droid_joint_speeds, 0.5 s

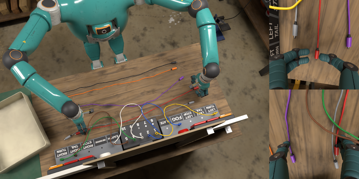R joints 119 61 -107 80 -68 72 -143, 575 -243 22, -5 -1 -100, 100 0 -5, 126, tips 0 -75 145, 12 74 147, -12 74 147. L joints 118 70 -115 65 -61 71 -161, 601 406 32, 0 0 -100, -99 -14 0, 22, tips 0 20 130, 12 -19 131, -12 -19 131. Torso joints 418. Base. Camera 884 -59 1110, -33 12 -94, 30 95 1

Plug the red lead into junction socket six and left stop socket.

[0.03, 0.15, -0.01, 0.30, -0.07, -0.04, 0.15, 0.00, 0.000, 0.000, 0.000, 0.000, 0.000, 0.000, 0.000, 0.000, 0.000, 0.00, 0.00, 0.00, 0.00, 0.00, 0.00, 0.00, 0.82, 0.000, 0.000, 0.000, 0.000, 0.000, 0.000, 0.000, 0.000, 0.000, 0.000, 0.000, 0.000, 0.000]
